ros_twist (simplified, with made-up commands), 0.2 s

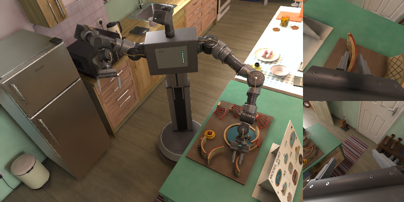R 445 -385 537, 76 14 -64, 35 -91 21, 110. L 685 367 84, 67 -23 -71, -32 -95 0, 28. Base. Camera 1461 110 1437, -69 -17 -70, -9 98 -15

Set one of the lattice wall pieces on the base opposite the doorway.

right_twist: {linear: {x: 0.000, y: 0.000, z: 0.000}, angular: {x: 0.00, y: 0.00, z: 0.00}}
right_gripper: {position: 0.110}
left_twist: {linear: {x: 0.000, y: 0.000, z: 0.000}, angular: {x: 0.00, y: 0.00, z: 0.00}}
left_gripper: {position: 0.028}
cmd_vel: {linear: {x: 0.000, y: 0.000}, angular: {z: 0.00}}
